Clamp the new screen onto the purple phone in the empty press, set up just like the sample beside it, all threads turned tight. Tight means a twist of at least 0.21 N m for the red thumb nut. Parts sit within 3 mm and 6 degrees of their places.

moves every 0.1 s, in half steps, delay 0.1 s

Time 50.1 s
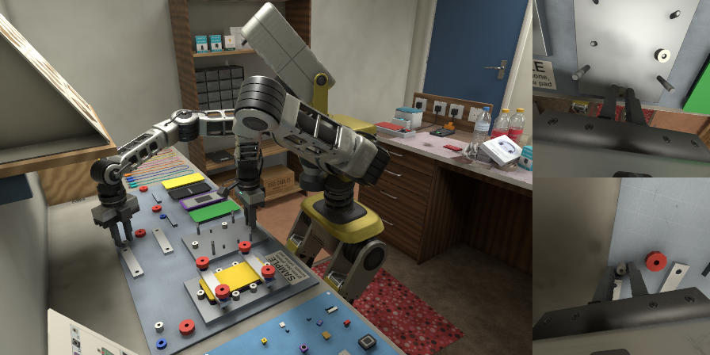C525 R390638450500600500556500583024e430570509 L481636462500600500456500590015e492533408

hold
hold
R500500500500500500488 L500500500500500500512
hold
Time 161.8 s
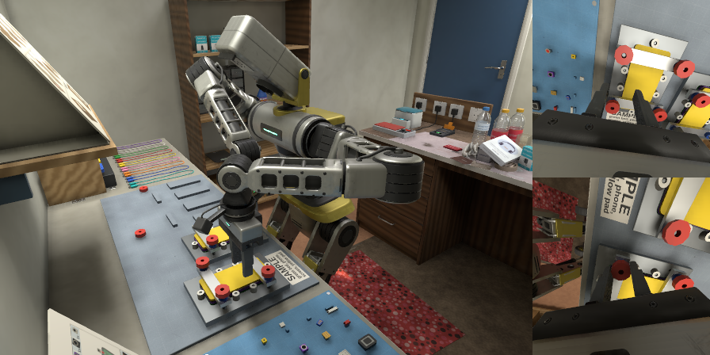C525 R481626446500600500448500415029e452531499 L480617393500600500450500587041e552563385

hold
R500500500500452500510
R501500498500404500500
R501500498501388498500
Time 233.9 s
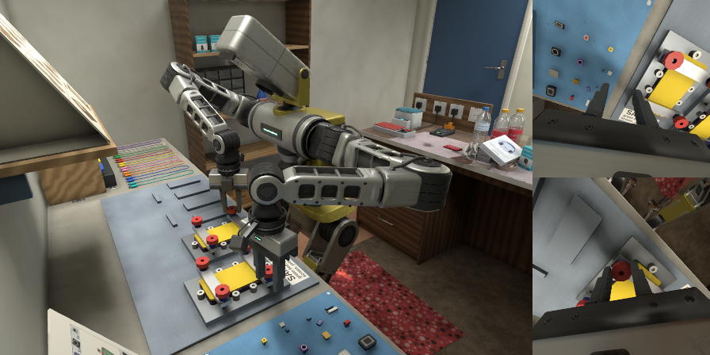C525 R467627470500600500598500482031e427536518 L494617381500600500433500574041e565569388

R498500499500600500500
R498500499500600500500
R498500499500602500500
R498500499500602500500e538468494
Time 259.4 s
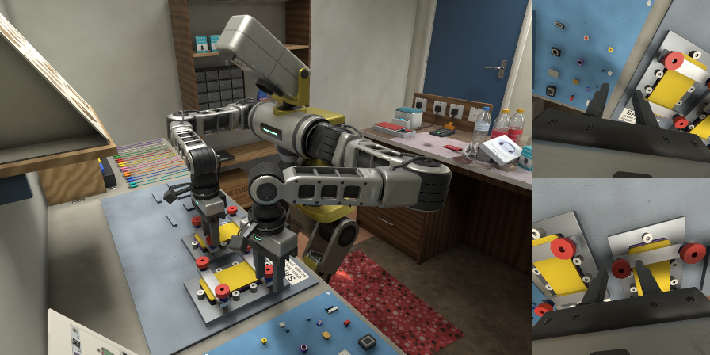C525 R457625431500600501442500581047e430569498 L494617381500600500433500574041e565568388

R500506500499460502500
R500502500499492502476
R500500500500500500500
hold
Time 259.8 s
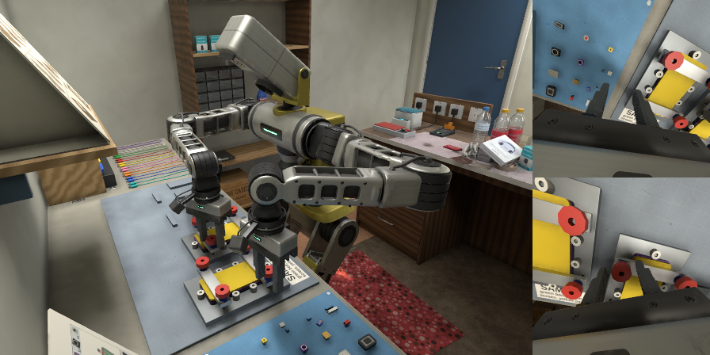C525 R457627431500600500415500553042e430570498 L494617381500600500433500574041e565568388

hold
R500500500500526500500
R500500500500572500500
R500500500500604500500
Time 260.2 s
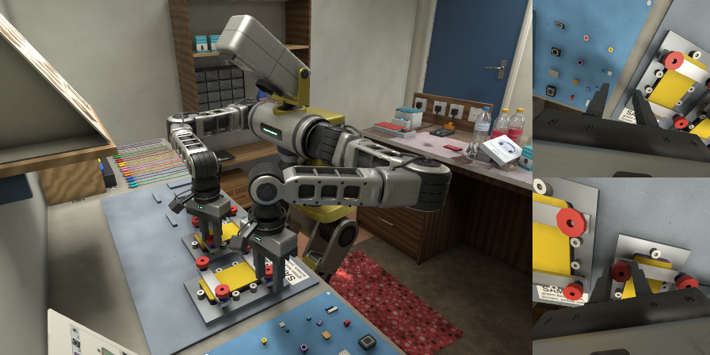C525 R457627431500600500417500555031e430570498 L494617381500600500433500574041e565568388

R500500500500614500500
R500500500500616500500
R500500500500616500500
R500500500500616500500
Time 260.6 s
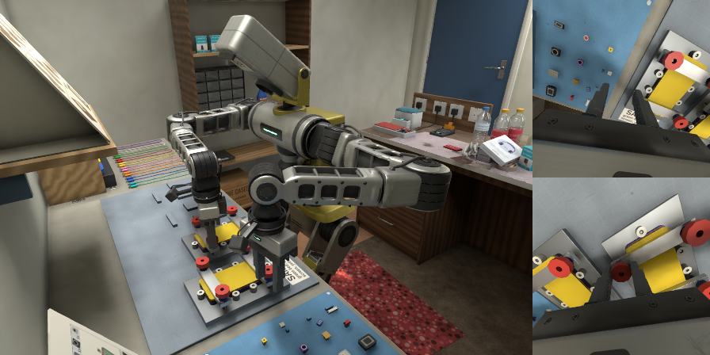C525 R457627431500600500489500599031e430569498 L494617381500600500433500574041e565568388

R500500500500616500500
R501500498500616500500
R501500498500616500500
R501500498500616500500
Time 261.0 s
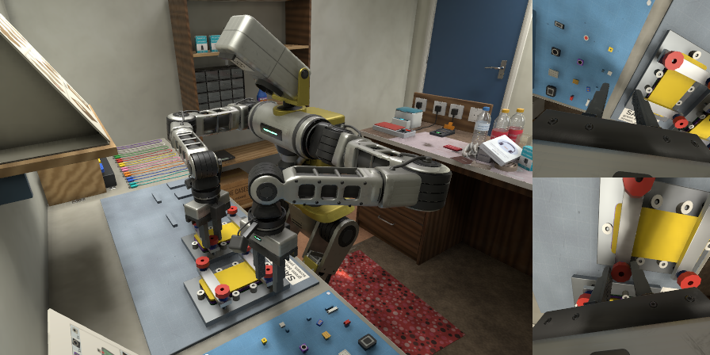C525 R457627432500600500569500572031e430569498 L494617381500600500433500574041e565568388

R500500500500616500500
R500500500500616500500
R500500500500616500500
R500500500500616500500
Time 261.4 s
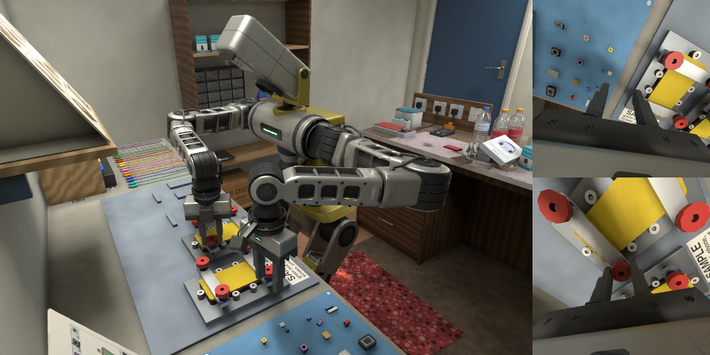C525 R457627431500600500600500494029e430567498 L494617381500600500433500574041e565568388

R500500500500616500490
R500500500500618500490e502486501
R500500500500618500490
R500500500500616500500
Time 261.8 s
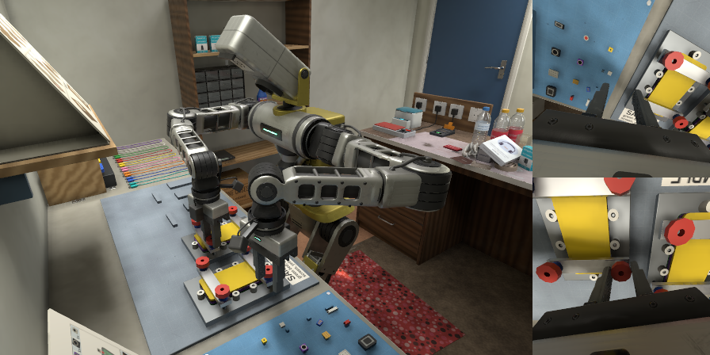C525 R457627431500600500559500420031e431566498 L494617381500600500433500574041e565568388

R502500501500616500500
R500500500500592500500
R500500500500544500500
R500500500500512500500
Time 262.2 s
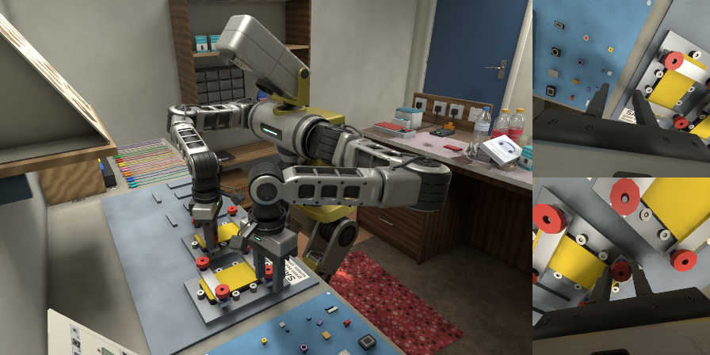C525 R457627432500600500490500401032e431564498 L494617381500600500433500574041e565568388

hold
hold
R500500500500546500500
R500500500500586500500
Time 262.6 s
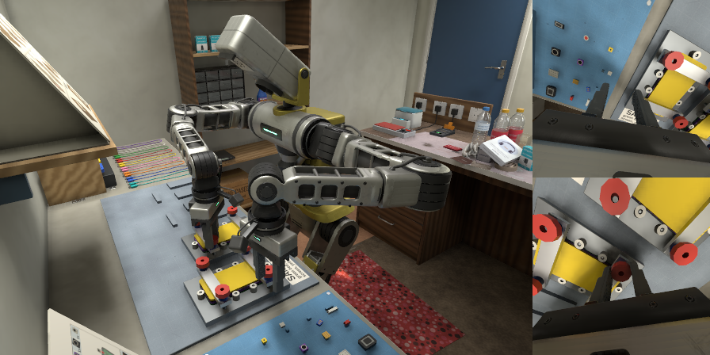C525 R457627432500600500479500402030e431563498 L494617381500600500433500574041e565568388

R500500500500562500490
R500500500500524500490
R498500499500506500490
R498500499500502500490
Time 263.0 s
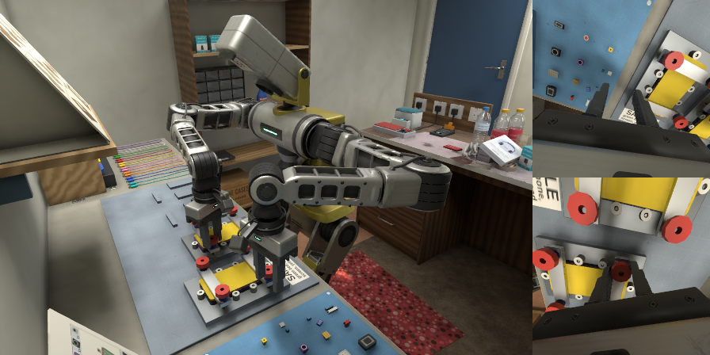C525 R457627432500600500442500419031e431562498 L494617381500600500433500574041e565568388

hold
hold
R500500500500502500516
hold
hold
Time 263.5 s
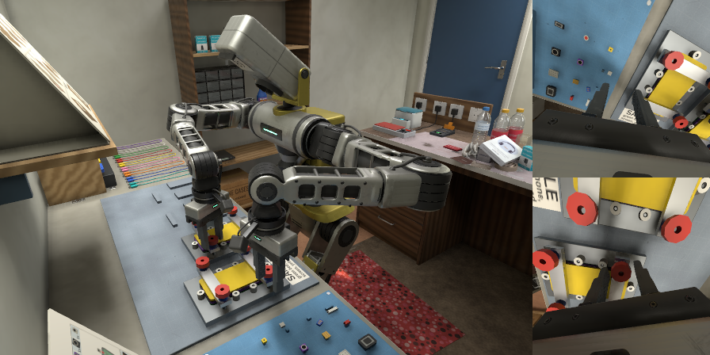C525 R457627431499600500441500419047e432562498 L494617381500600500433500574041e565568388

R500500500
R500496500500476500500
R500488500500430500500
R500480500501400498500
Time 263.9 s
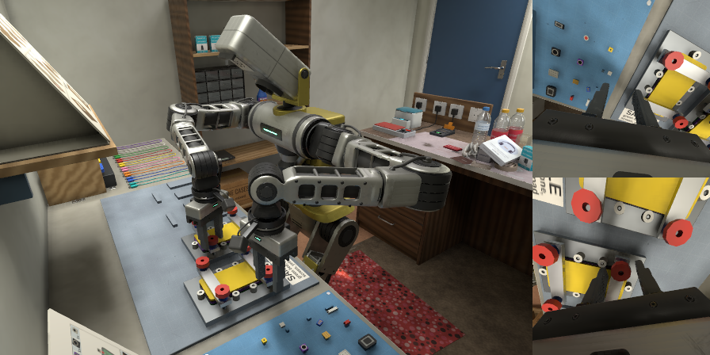C525 R457627431499600500453500412047e431562498 L494617381500600500433500574041e565568388

R500476500500390500500
R497476505500388500500
R491478516500388500500
R485484526500390500500
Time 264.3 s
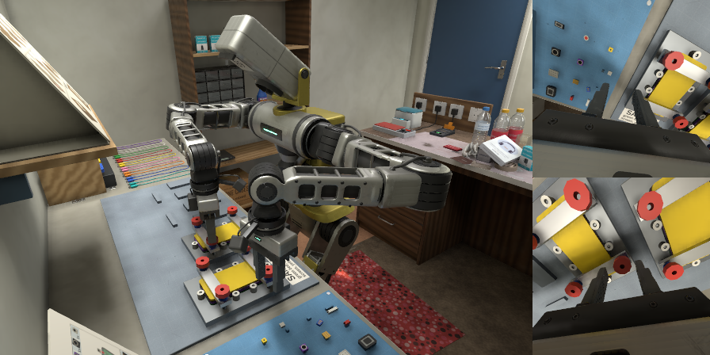C525 R456622432500600500534500406047e431562499 L494617381500600500433500574041e565568388

R479494536500390500500
R477500540500390500500
R474500541500390500500
R477500540501388498500
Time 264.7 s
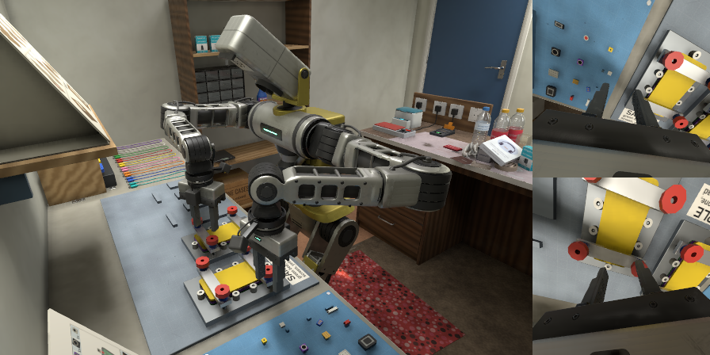C525 R452620440499600500593500463047e424562505 L494617381500600500433500574041e565568388

R479500536501388498500
R480500535500390500500
R480500535500390500500
R481502533500390500500
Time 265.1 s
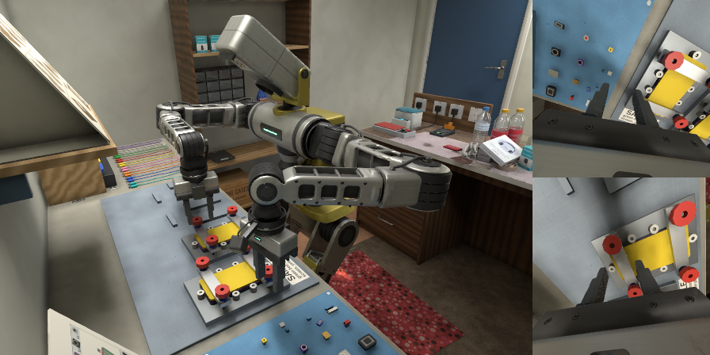C525 R447620448500600500589500545047e418564513 L494617381500600500433500574041e565568388

R481502528500390500500
R484504523500388500500
R490508517500388500500
R493514512500390500500
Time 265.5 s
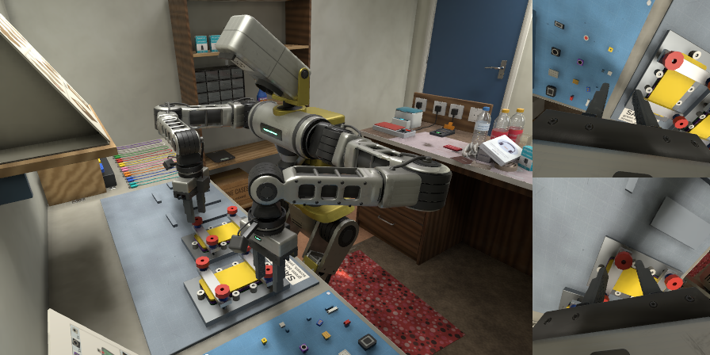C525 R443621454500600500526500597047e415566520 L494617381500600500433500574041e565568388

R496518507500390500500
R499520502500390500500
R500518500500388500500
R500514500500388500500
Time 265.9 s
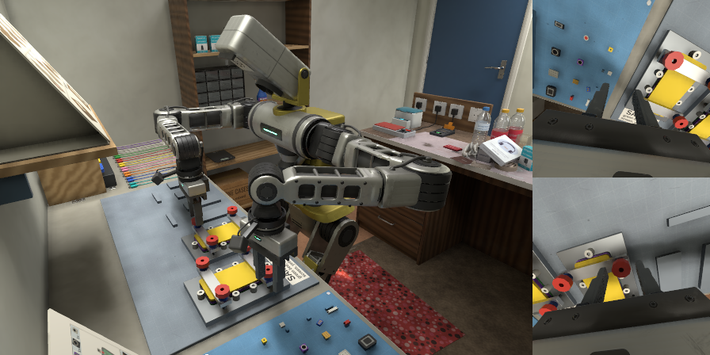C525 R443625456500600500445500584047e413570522 L494617381500600500433500574041e565568388

R500514500500390500500
R500510500500416500500
R500504500499460502500
R500500500499490502477
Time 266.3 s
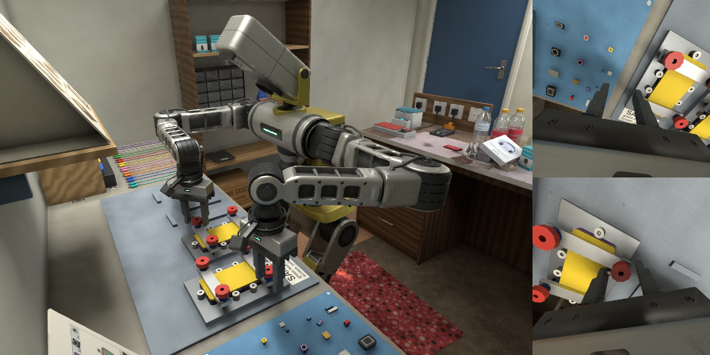C525 R443627456500600500404500529047e413572522 L494617381500600500433500574041e565568388

hold
hold
hold
R500500500500528500500e501494498
R500500500500574500500
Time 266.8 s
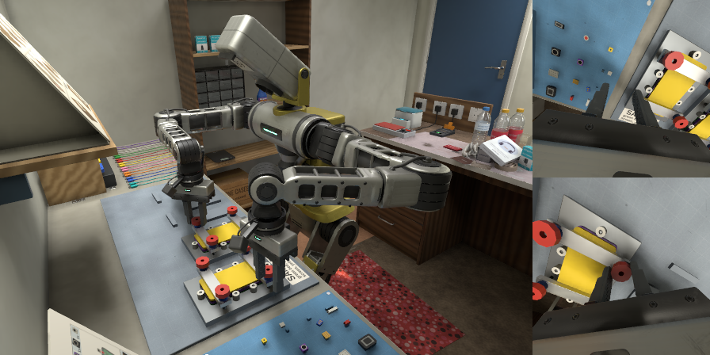C525 R443627456500600500404500528031e413572522 L494617381500600500433500574041e565568388

R500500500500604500490
R500500500500614500500
R500500500501616498500
R500500500501614498500
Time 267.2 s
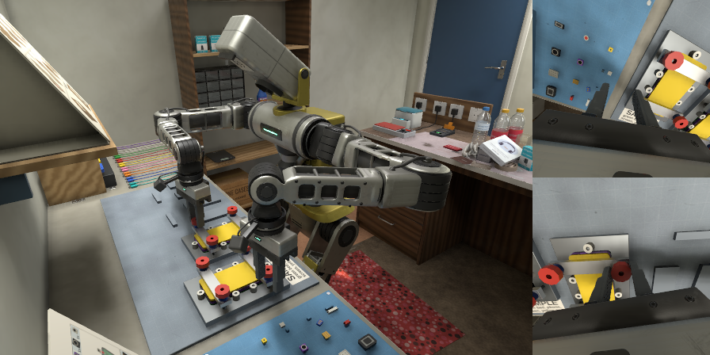C525 R443627456500600500444500583031e413571522 L494617381500600500433500574041e565568388

R500500500500614500500
R500500500500616500500e502490497
R500500500500616500500
R500500500500616500500
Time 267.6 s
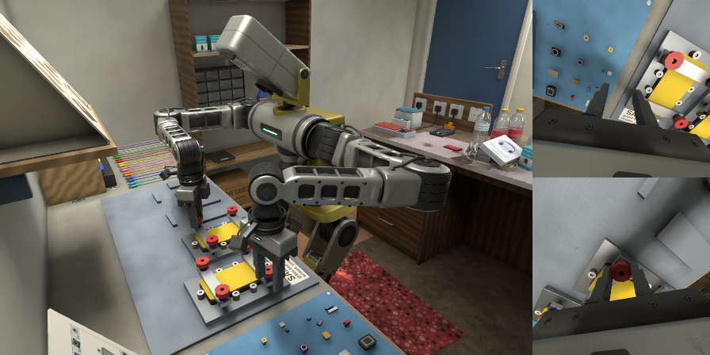C525 R443627456500600500527500596031e414570522 L494617381500600500433500574041e565568388

R500500500500616500500
R500500500500614500500
R500500500500614500500
R500500500501616498500
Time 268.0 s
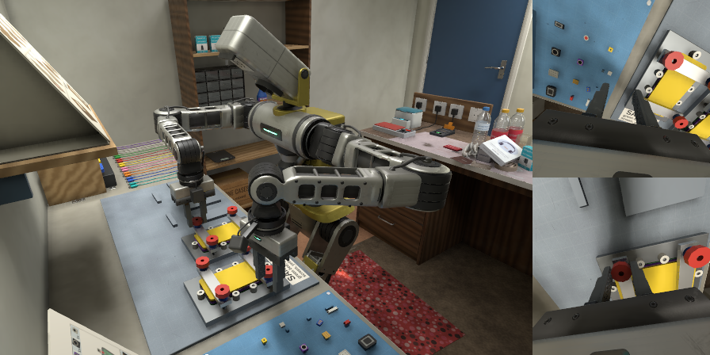C525 R443627456500600500591500542031e414570522 L494617381500600500433500574041e565569388

R500500500501618498500
R500500500500616500500
R500500500500616500490
R500500500500616500490
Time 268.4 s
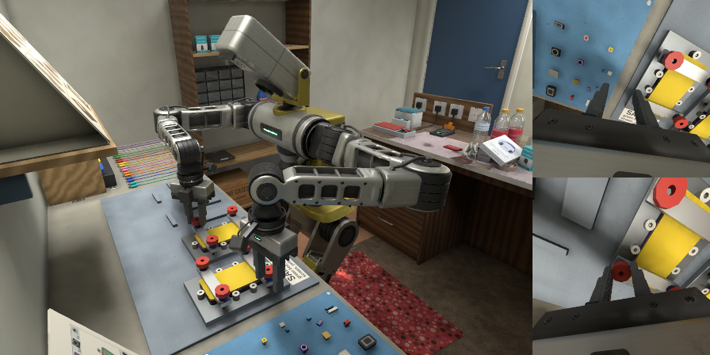C525 R443627456500600500590500457029e414569522 L494617381500600500433500574041e565569388

R498500499500616500490e502490497
R500500500501618498490
R500500500501592498500
R500500500500544500500
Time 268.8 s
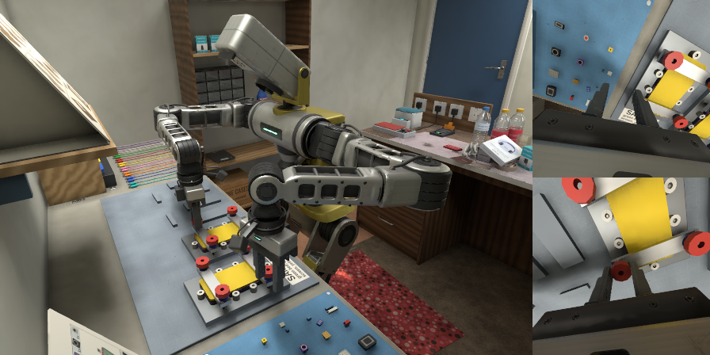C525 R443627456500600500525500403029e414568521 L494617381500600500433500574041e565568388

hold
hold
R500500500500502500500
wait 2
R500500500500548500500
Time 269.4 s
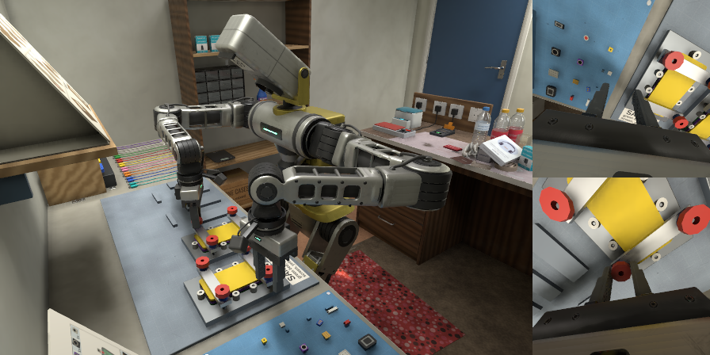C525 R443627456500600500507500400030e414567521 L494617381500600500433500574041e565568388

R500500500500588500500
R500500500500564500500
R500500500500524500500
hold
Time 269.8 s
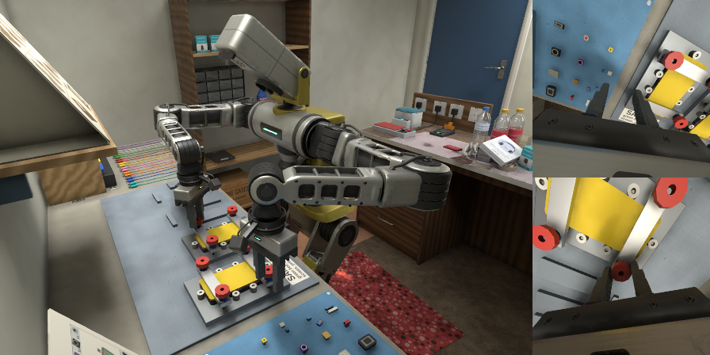C525 R443627456500600500466500406031e414567521 L494617381500600500433500574041e565568388

hold
R500500500500500500513
hold
hold
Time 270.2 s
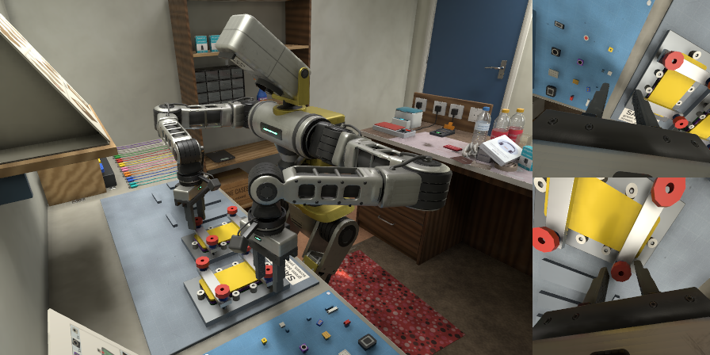C525 R443627456500600500465500406043e414567521 L494617381500600500433500574041e565568388

hold
R500496500
R498474503
R492452514
R475446548
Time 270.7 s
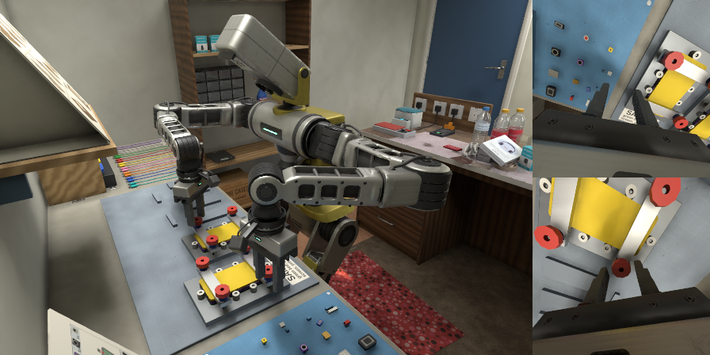C525 R442625456500600500465500406043e414566522 L494617381500600500433500574041e565568388

R457454579
R446474598
R442494605
R441502607
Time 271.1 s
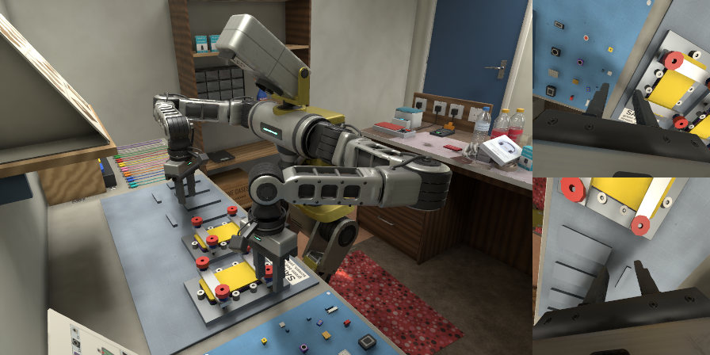C525 R432616474500600499465499406043e409562539 L494617381500600500433500574041e565568388

R443504608e502504621
R443504608
R441502607
R444502602
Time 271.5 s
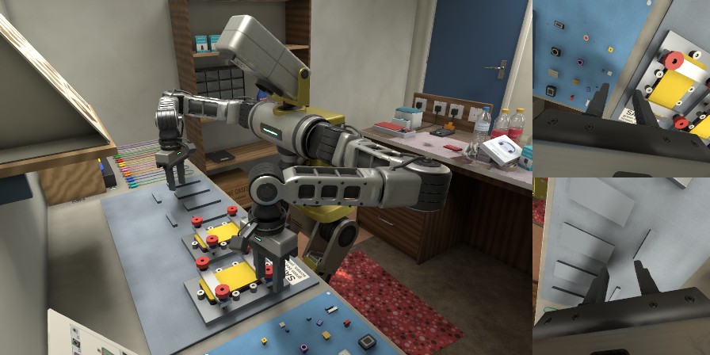C525 R419616498500600499465499406043e409563566 L494617381500600500433500574041e565569388

R449504593
R460504574
R473502551
R485500526
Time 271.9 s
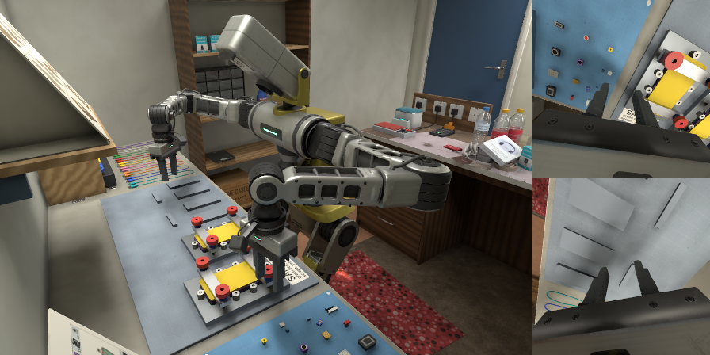C525 R409617516500600499465499406043e416567587 L494617381500600500433500574041e565568388

hold
hold
hold
hold
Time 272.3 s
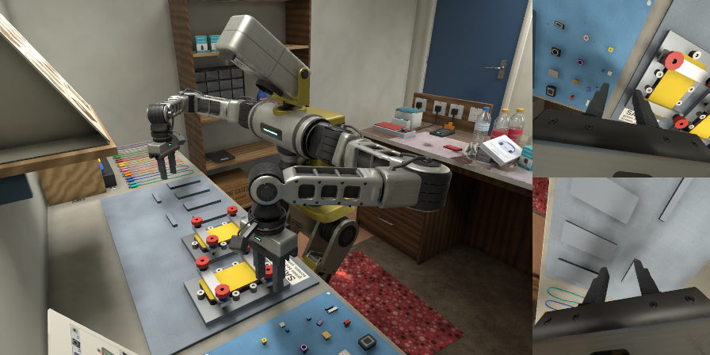C525 R408617518500600500465500406043e417568590 L494617381500600500433500574041e565568388

hold
hold
hold
hold
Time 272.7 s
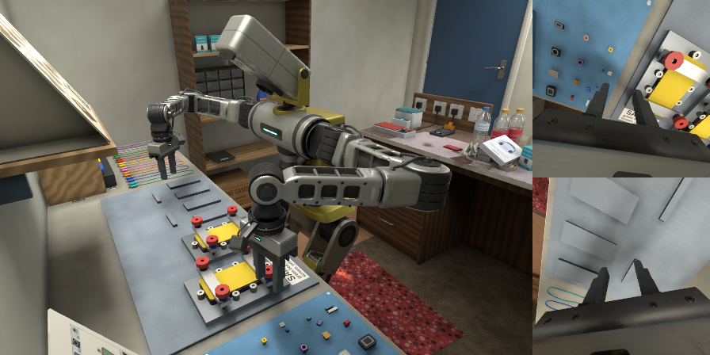C525 R408617518500600500465500406043e417568590 L494617381500600500433500574041e565568388

hold
hold
hold
hold
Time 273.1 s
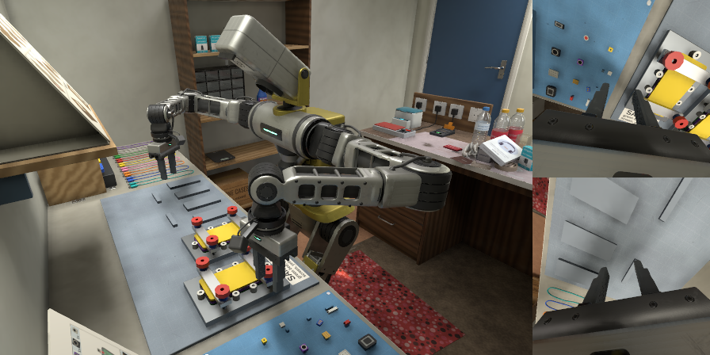C525 R408617518500600500465500406043e417568590 L494617381500600500433500574041e565568388

done
